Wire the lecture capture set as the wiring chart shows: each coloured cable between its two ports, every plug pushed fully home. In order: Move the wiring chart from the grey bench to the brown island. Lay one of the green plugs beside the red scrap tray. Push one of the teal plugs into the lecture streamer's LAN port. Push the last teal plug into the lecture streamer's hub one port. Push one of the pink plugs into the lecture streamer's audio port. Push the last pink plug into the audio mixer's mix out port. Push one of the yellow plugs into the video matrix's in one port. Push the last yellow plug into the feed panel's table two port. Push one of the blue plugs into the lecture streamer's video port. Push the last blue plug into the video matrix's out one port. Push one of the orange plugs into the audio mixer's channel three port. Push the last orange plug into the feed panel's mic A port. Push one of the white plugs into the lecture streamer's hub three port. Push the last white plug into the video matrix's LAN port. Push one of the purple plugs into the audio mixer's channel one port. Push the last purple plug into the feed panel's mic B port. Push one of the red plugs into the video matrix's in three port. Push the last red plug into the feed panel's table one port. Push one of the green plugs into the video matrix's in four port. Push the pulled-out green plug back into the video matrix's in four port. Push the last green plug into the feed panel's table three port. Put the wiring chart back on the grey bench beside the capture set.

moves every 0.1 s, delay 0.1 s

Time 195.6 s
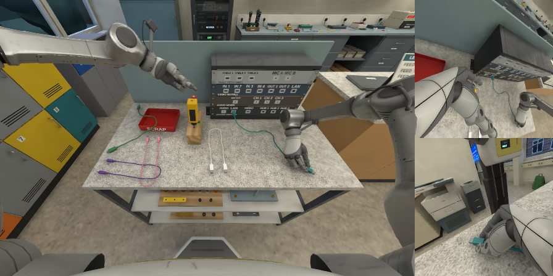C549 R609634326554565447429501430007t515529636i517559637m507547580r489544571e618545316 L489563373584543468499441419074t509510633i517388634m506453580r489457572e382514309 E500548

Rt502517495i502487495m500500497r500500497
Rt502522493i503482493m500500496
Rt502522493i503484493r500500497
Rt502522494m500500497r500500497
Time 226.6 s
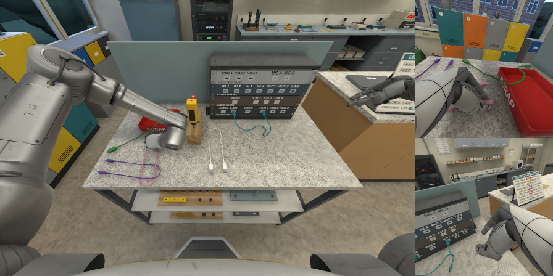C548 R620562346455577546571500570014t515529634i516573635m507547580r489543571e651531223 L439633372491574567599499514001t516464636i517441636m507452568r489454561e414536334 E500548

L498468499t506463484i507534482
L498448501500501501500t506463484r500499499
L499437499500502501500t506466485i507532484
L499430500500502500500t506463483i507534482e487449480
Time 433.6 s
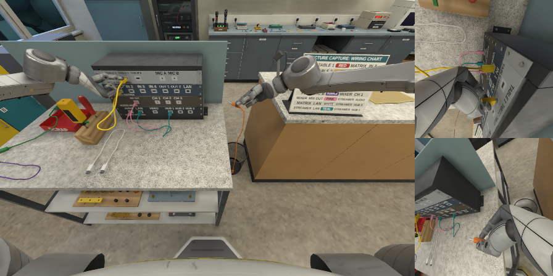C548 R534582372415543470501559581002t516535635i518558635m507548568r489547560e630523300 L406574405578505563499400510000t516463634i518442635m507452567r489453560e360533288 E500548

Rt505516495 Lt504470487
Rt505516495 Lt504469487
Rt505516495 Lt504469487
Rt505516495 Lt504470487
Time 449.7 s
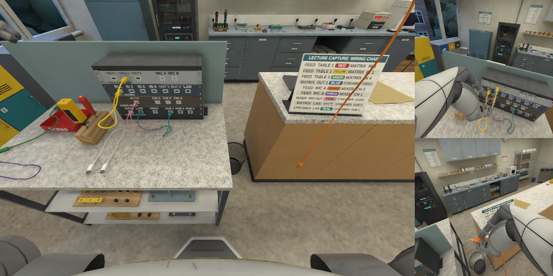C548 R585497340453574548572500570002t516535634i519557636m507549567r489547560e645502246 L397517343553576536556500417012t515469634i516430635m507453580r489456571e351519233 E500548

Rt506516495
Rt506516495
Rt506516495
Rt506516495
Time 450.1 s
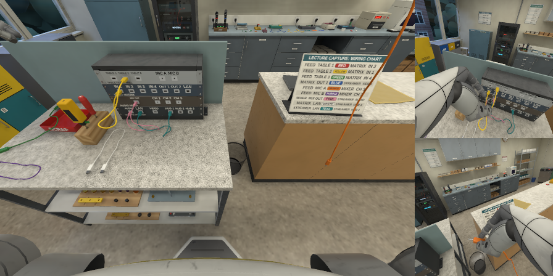C548 R585497340453574548572500570002t516535634i519557636m507549567r489547560e645502246 L397517343553576536556500417012t515469634i516430635m507453580r489456571e351519233 E500548

Rt506516495
Rt506516495
Rt506516495
Rt506516495
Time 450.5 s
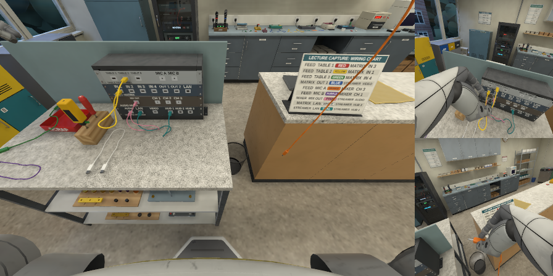C548 R585497340453574548572500570002t516535634i519557636m507549567r489547560e645502246 L397517343553576536556500417012t515469634i516430635m507453580r489456571e351519233 E500548

Rt506516495
Rt507516495
Rt507516495
Rt507516495
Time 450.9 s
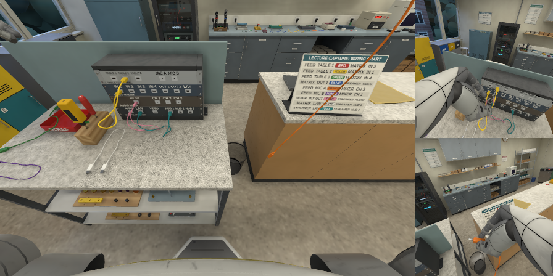C548 R585497340453574548572500570002t516535634i519557636m507549567r489547560e645502246 L397517343553576536556500417012t515469634i516430635m507453580r489456571e351519233 E500548

Rt507516495
Rt507516495
Rt507516495
Rt507516495
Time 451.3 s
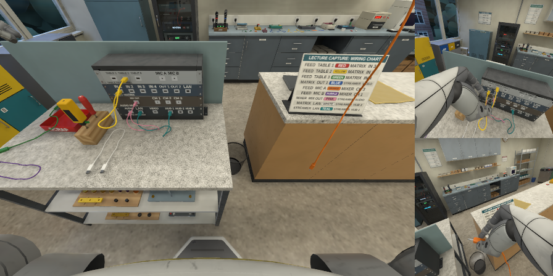C548 R585497340453574548572500570002t516535634i519557636m507549567r489547560e645502246 L397517343553576536556500417012t515469634i516430635m507453580r489456571e351519233 E500548

Rt507516495
Rt507516495
Rt507516495
Rt507516495
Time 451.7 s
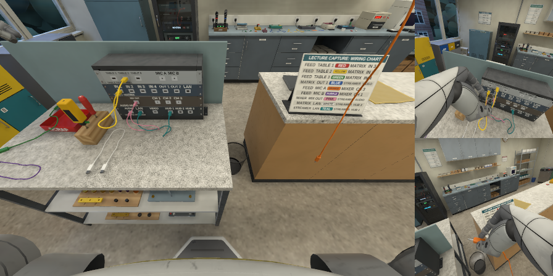C548 R585497340453574548572500570002t516535634i519557636m507549567r489547560e645502246 L397517343553576536556500417012t515469634i516430635m507453580r489456571e351519233 E500548

Rt507516495
Rt507516495
Rt507516495
Rt507516495
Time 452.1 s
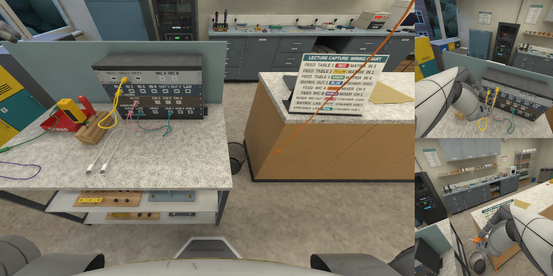C548 R585497340453574548572500570002t516535634i519557636m507549567r489547560e645502246 L397517343553576536556500417012t515469634i516430635m507453580r489456571e351519233 E500548

Rt507516495
Rt507516495
Rt507516495
Rt507516495
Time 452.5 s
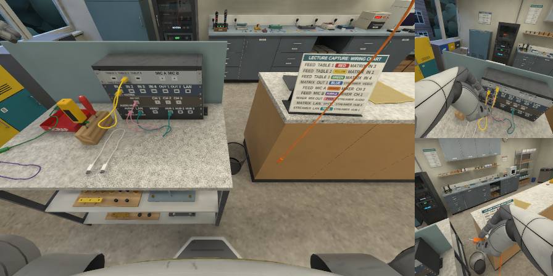C548 R585497340453574548572500570002t516535634i519557636m507549567r489547560e645502246 L397517343553576536556500417012t515469634i516430635m507453580r489456571e351519233 E500548

Rt507516495
Rt507516495
Rt507516495
Rt507516495
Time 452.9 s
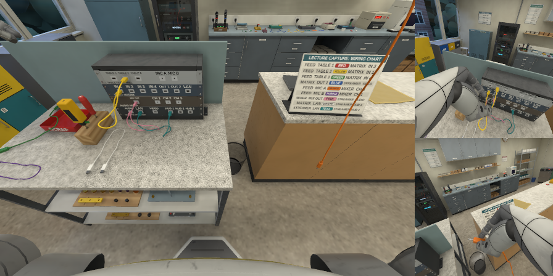C548 R585497340453574548572500570002t516535634i519557636m507549567r489547560e645502246 L397517343553576536556500417012t515469634i516430635m507453580r489456571e351519233 E500548

Rt507516495
Rt508516495
Rt508516495
Rt508516495
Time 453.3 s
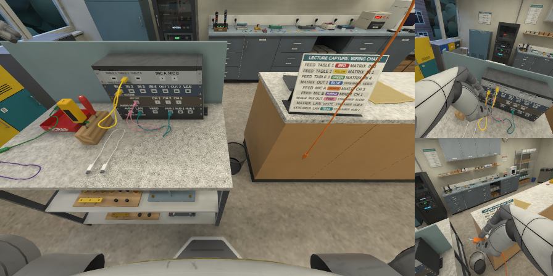C548 R585497340453574548572500570002t516535634i519558636m507549567r489547560e645502246 L397517343553576536556500417012t515469634i516430635m507453580r489456571e351519233 E500548

Rt508516495
Rt508516495
Rt508516495
Rt508516495
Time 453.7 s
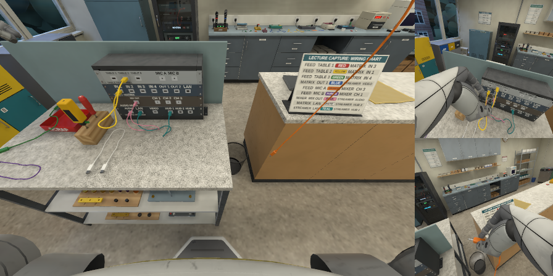C548 R585497340453574548572500570002t516535634i519558636m507549567r489547560e645502246 L397517343553576536556500417012t515469634i516430635m507453580r489456571e351519233 E500548

Rt508516495
Rt508516495
Rt508516495
Rt508516495
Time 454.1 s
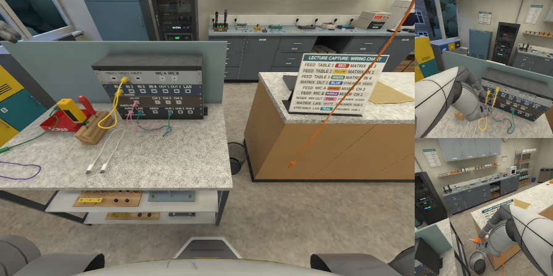C548 R585497340453574548572500570002t516535634i519558636m507549567r489547560e645502246 L397517343553576536556500417012t515469634i516430635m507453580r489456571e351519233 E500548

Rt508516495
Rt508516495
Rt508516495
Rt508516495
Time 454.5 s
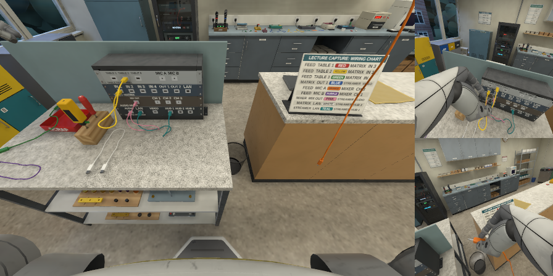C548 R585497340453574548572500570002t516535634i519558636m507549567r489547560e645502246 L397517343553576536556500417012t515469634i516430635m507453580r489456571e351519233 E500548

Rt508516495
Rt508516495
Rt508516495
Rt508516495
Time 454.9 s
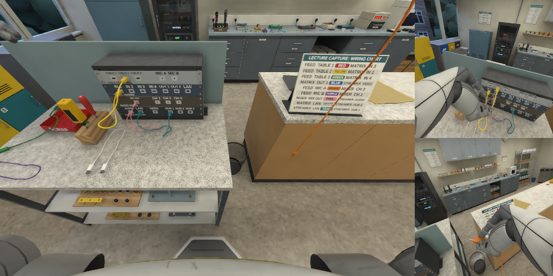C548 R585497340453574548572500570002t516535634i519558636m507549567r489547560e645502246 L397517343553576536556500417012t515469634i516430635m507453580r489456571e351519233 E500548

Rt508516495
Rt508516495
Rt508516495
Rt508516495
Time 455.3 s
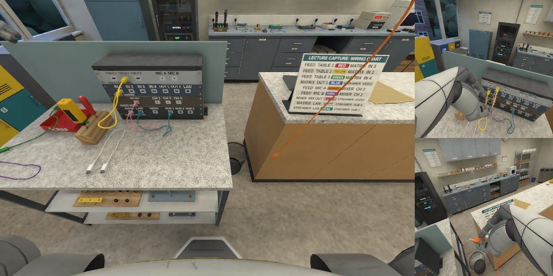C548 R585497340453574548572500570002t516535634i519558636m507549567r489547560e645502246 L397517343553576536556500417012t515469634i516430635m507453580r489456571e351519233 E500548

Rt508516495
Rt508516495
Rt508516495
Rt508516495
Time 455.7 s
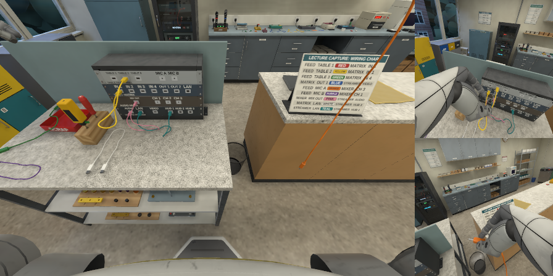C548 R585497340453574548572500570002t516535634i519558636m507549567r489547560e645502246 L397517343553576536556500417012t515469634i516430635m507453580r489456571e351519233 E500548

Rt508516495
Rt508516495
Rt508516495
Rt508516495
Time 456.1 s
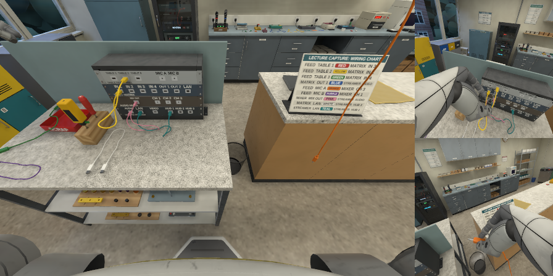C548 R585497340453574548572500570002t516535634i519558636m507549567r489547560e645502246 L397517343553576536556500417012t515469634i516430635m507453580r489456571e351519233 E500548

Rt508516495
Rt508516495
Rt508516495i501485494
Rt508516495
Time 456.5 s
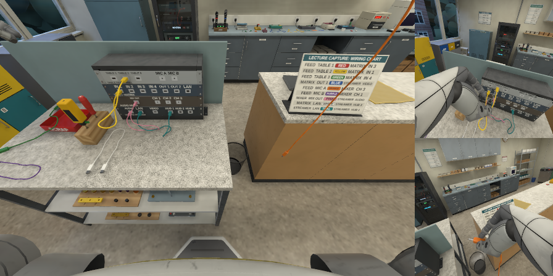C548 R585497340453574548572500570002t516535634i519558636m507549567r489547560e645502246 L397517343553576536556500417012t515469634i516430635m507453580r489456571e351519233 E500548

Rt508516495
Rt508516495
Rt508516495
Rt508516495
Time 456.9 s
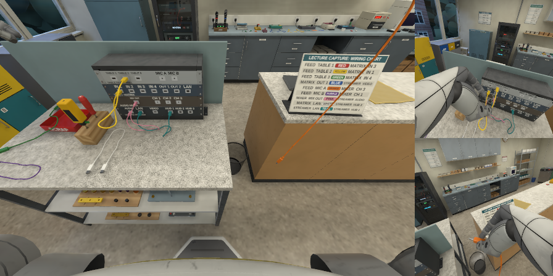C548 R585497340453574548572500570002t516535634i518558636m507549567r489547560e645502246 L397517343553576536556500417012t515469634i516430635m507453580r489456571e351519233 E500548

Rt508516495
Rt508516495
Rt508516495
Rt508516495
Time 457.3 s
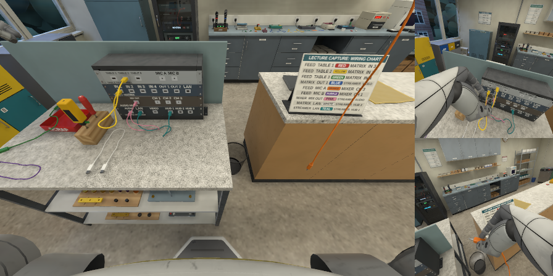C548 R585497340453574548572500570002t516535634i518558636m507549567r489547560e645502246 L397517343553576536556500417012t515469634i516430635m507453580r489456571e351519233 E500548

Rt508516495 B500501500
Rt508516495 B500504500
Rt508516495 B500508500
Rt508516495 B500513500
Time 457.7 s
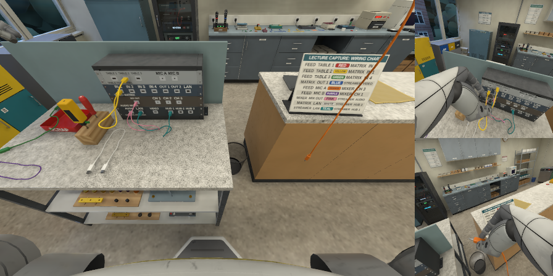C548 R585497340453574548572500570002t516535634i518558636m507549567r489547560e644502246 L397516343553576536556500417012t515469634i516430635m507453580r489456571e351519233 E500548

Rt508516495 B499518500
Rt508516495 B499522500
Rt508516495 B499527500
Rt508516495 B499532500
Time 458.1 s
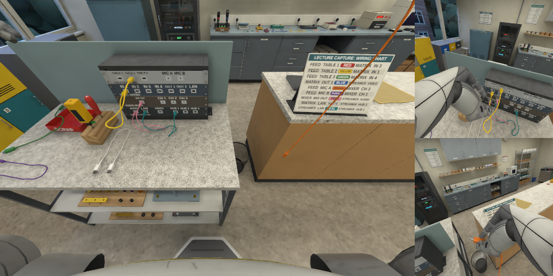C548 R585497340453574548572500570002t516535634i518558636m507549567r489547560e644503246 L397517343553576536556500417012t515469634i516430635m507453580r489456571e351519233 E500548

Rt508516495 B499536500
Rt508516495 B499540500
Rt508515496 B499544500
Rt508515496 B499548499
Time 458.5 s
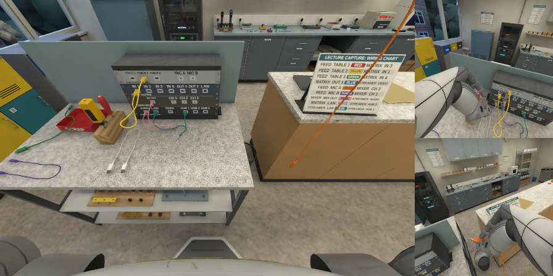C548 R585497340453574548572500570002t516535634i518558636m507549567r489547560e647503246 L397517343553576536556500417012t515469634i516430635m507453580r489456571e353519233 E500548

Rt508516495 B499552499
Rt508516495 B499556500
Rt508516495 B498559500
Rt508516495 B498562500
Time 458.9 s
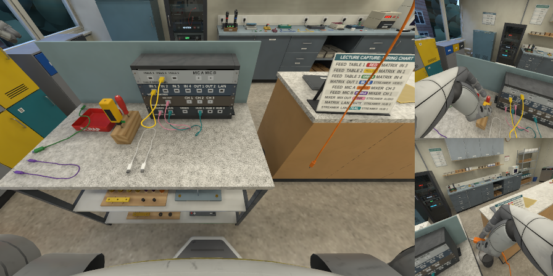C548 R585497340453574548572500570002t516535634i518558636m507549567r489547560e647503245 L397517343553576536556500417012t515469634i516430635m507453580r489456571e354519233 E500548

Rt507515496 B498564500
Rt507515496 B498567500
Rt507515496 B498570499
Rt507516495 B499572499
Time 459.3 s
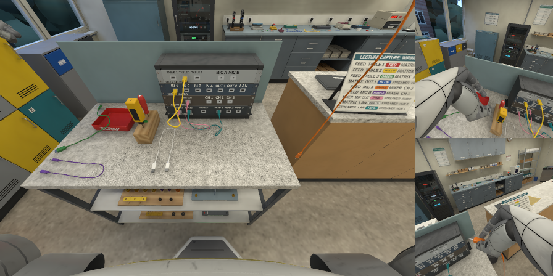C548 R585497340453574548572500570002t516535635i518558636m507549567r489547560e648503246 L397517343553576536556500417012t515469634i516430635m507453580r489456571e354519233 E500548

Rt507516495 B498573500
Rt507516495 B498575500
Rt507515495 B498576500
Rt507515496 B498577500
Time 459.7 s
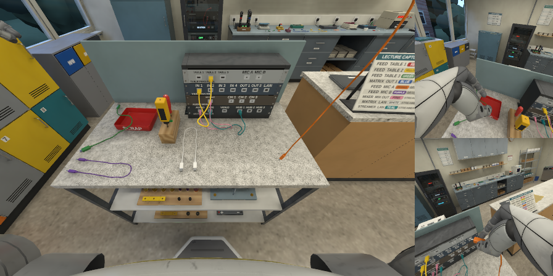C548 R585497340453574548572500570002t516535634i518558636m507549567r489547560e648502246 L397517343553576536556500417012t515469634i516430635m507453580r489456571e355519233 E500548

Rt507515496 B498577500
Rt507515496 B498579499
Rt507516495 B498578499
Rt507516495 B498578500
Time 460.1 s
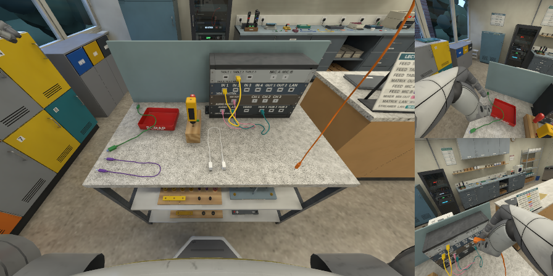C548 R585497340453574548572500570002t516535635i518558636m507549567r489547560e649503246 L397517343553576536556500417012t515469634i516430635m507453580r489456571e355519233 E500548

Rt507516495 B498578500
Rt507515496 B498577500
Rt507515496 B498576499
Rt507515496 B498574500
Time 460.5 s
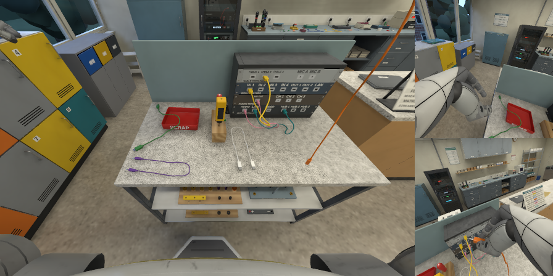C548 R585497340453574548572500570002t516535635i518558636m507549567r489547560e649503246 L397517343553576536556500417012t515469634i516430635m507453580r489456571e355519233 E500548

Rt507516495 B498572500
Rt507516495 L501499499 B498570500
Rt507516495 B498568499
Rt507515496 B498566499
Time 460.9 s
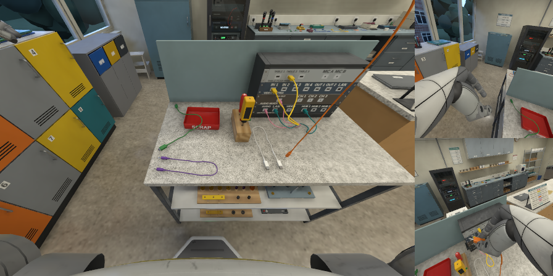C548 R585497340453574548572500570002t516535635i518558636m507549567r489547560e645502246 L397517343554576536556500417012t515469634i516430635m507453580r489456571e351519233 E500548

Rt507515496 B498563500
Rt507515496 B499560500
Rt507516495 B499557500
Rt507516495 B499553500
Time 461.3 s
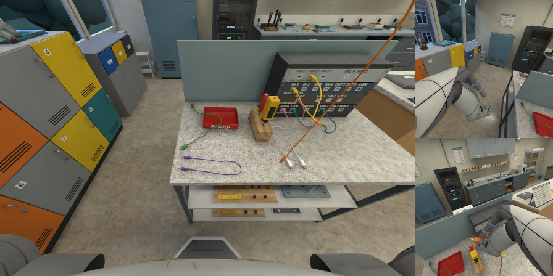C548 R585496340453574548572500570002t516535635i518558636m507549567r489547560e648503246 L397517343554576536556500417012t515469634i516430635m507453580r489456571e355519233 E500548

Rt507516495 B498550500
Rt507515496 B498546500
Rt507515496 B499542500
Rt507515495 B499537500
